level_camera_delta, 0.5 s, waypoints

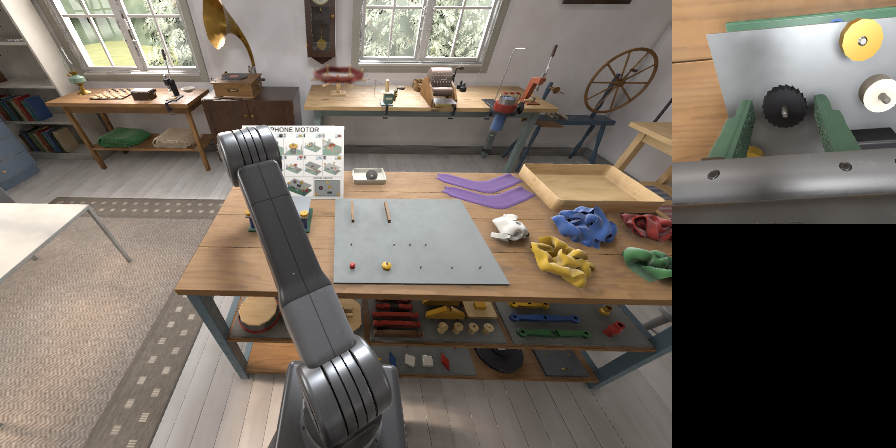R -269 590 794, 0 100 0, 100 0 -3, 52. Base. Head 3 41. Camera 679, 0 66 75, 100 0 0

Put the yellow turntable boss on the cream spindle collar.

R554447469 B500500500 E499500
